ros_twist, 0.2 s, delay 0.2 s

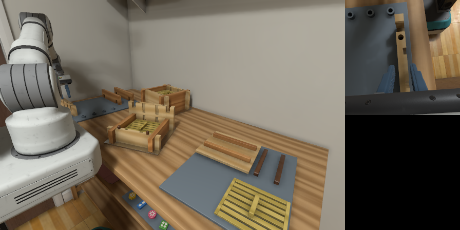R 280 578 96, -1 -43 -90, -100 2 0, 28. Base. Camera -15 -554 413, 68 62 -39, 68 -73 2

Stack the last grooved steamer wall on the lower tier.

twist: {linear: {x: 0.000, y: 0.001, z: -0.060}, angular: {x: 0.00, y: 0.00, z: 0.00}}
gripper: {position: 0.028}
cmd_vel: {linear: {x: 0.000, y: 0.000}, angular: {z: 0.00}}
